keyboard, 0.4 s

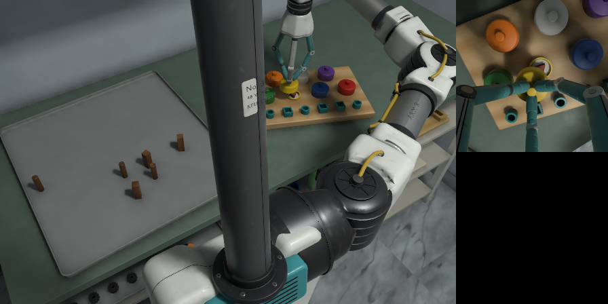R 168 739 950, 0 100 -1, 76 0 -65, 8, tips 0 -10 199, 9 5 199, -10 6 200. Base. Camera 836, 0 74 67, 100 0 0

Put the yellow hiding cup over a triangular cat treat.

> d5 f15 w4 x8
